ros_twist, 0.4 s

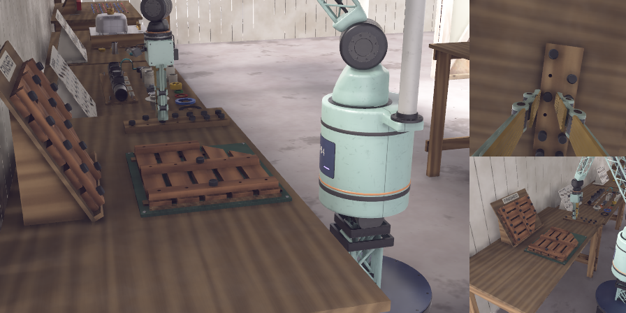R 621 -245 62, 0 0 -100, -1 -100 0, 35. Base. Camera 857 1799 613, -22 -92 -33, -97 23 -1

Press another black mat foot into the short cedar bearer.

twist: {linear: {x: -0.001, y: 0.000, z: -0.022}, angular: {x: 0.00, y: 0.00, z: 0.00}}
gripper: {position: 0.035}
cmd_vel: {linear: {x: 0.000, y: 0.000}, angular: {z: 0.000}}
